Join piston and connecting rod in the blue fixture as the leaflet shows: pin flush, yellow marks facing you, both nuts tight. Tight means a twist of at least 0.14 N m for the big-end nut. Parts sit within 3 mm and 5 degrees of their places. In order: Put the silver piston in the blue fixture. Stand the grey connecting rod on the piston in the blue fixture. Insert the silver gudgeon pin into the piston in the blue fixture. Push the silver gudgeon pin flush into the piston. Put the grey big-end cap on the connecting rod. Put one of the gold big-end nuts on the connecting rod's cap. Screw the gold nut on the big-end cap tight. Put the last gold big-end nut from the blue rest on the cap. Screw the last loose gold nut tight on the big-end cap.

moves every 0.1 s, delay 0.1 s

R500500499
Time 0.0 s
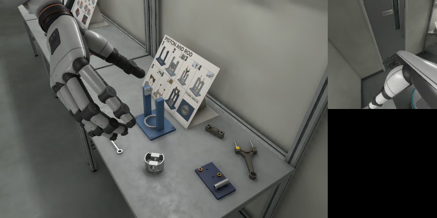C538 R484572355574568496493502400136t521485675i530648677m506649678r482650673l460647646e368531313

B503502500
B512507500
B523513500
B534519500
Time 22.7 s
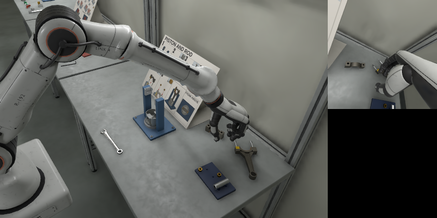C538 R564673423498600490598504518036t521537676i533595678m509594677r486557594l470555584e448558387

R538514477498513495500t500504500i500498500m500499500r500500499l501500499
R532512480498511496500t500499501i500501501m500502501r500500501l500500501
R524509484498508496500t500499500
R517506489499506497500
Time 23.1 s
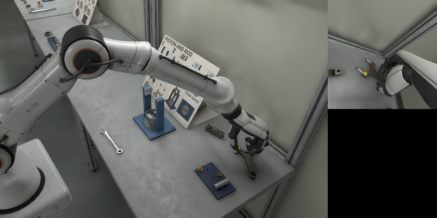C538 R578679415500599489600501503033t522539677i533595678m509594678r486557594l470555584e457568387

R509502494
hold
hold
R499499500499500499500
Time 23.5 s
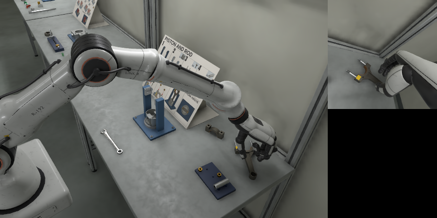C538 R581680413501599488600499499035t521539676i533595679m509595678r486557594l469555585e459570387

hold
R499499500
hold
hold
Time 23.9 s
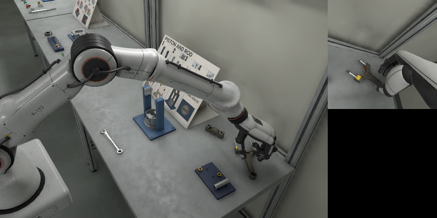C538 R581680413502599487600498499035t521539676i533595679m509595678r486557594l469555585e459570387

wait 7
R498498500
hold
hold
hold
R499508500500501499500
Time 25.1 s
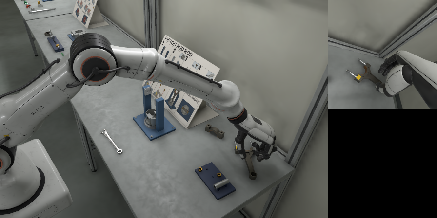C538 R581680413502599487600498499035t521539676i533595679m509595678r486557594l469555585e459570387

R499516501
R499517501500501499500
R499511500
R498509499
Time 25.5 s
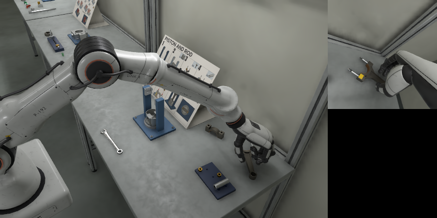C538 R581687413503599487600497497035t521539676i533595679m509595678r486557594l469555585e460572388

R499509500
R499505500
R499501500
hold
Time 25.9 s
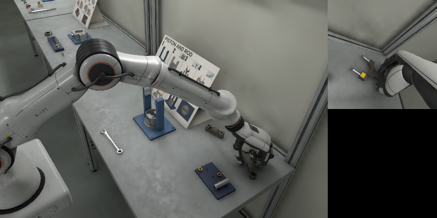C538 R581689413503599487600497497035t521539676i533595679m509595678r486557594l469555585e461573389

hold
R499500500t500504501i500493500m500495500
R499501500
Rt500505500i500493500m500494500
Rt500508499i500493499m500494499
